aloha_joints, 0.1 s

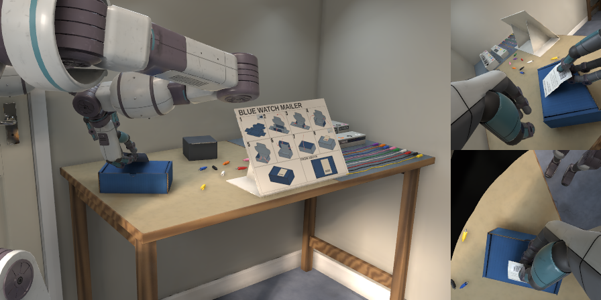R joints 87 31 -101 122 41 -92 -77, 583 -49 127, 89 -16 -43, -43 0 -90, 0, tips 22 49 152, 30 66 154, 6 69 156. L joints 74 49 -70 107 73 -56 -3, 660 100 161, 0 0 -100, -54 84 0, 18, tips 22 -39 153, 30 -77 155, 6 -78 155. Torso joints 539. Base. Camera -807 -721 557, 93 24 -26, 25 -97 1
[1.285, 0.848, -1.215, 1.869, 1.268, -0.980, -0.053, 0.15, 0.022, -0.039, 0.153, 0.030, -0.077, 0.155, 0.006, -0.078, 0.155, 1.513, 0.547, -1.757, 2.134, 0.718, -1.599, -1.349, 0.00, 0.022, 0.049, 0.152, 0.030, 0.066, 0.154, 0.006, 0.069, 0.156, 0.539, 0.000, 0.000, 0.000]

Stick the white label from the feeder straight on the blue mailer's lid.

[1.284, 0.848, -1.215, 1.868, 1.269, -0.979, -0.054, 0.15, 0.022, -0.038, 0.153, 0.029, -0.077, 0.155, 0.006, -0.077, 0.154, 1.501, 0.546, -1.774, 2.130, 0.699, -1.586, -1.340, 0.00, 0.022, 0.051, 0.152, 0.030, 0.065, 0.154, 0.006, 0.067, 0.155, 0.539, 0.000, 0.000, 0.000]
